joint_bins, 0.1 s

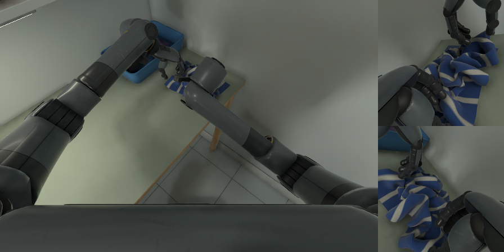R joints 25 19 -43 108 -3 -96 65, 553 -65 862, 1 0 -100, 96 -27 1, 33, tips 17 22 123, 26 72 125, 6 72 125, -15 72 121. L joints 49 28 -35 73 72 -70 -38, 660 69 852, -1 0 -100, -31 95 0, 41, tips 17 -18 123, 26 -76 125, 6 -75 124, -15 -76 121. Torso joints 632. Base. Head 0 60. Camera 117 0 1369, 50 0 -87, 0 -100 0

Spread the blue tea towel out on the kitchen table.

127 128 127 127 127 128 130 88 128 128 128 128 128 128 128 128 128 128 128 128 128 128 127 128 126 129 130 111 128 128 128 128 128 128 128 128 128 128 128 128 128 128 128 128 128 128
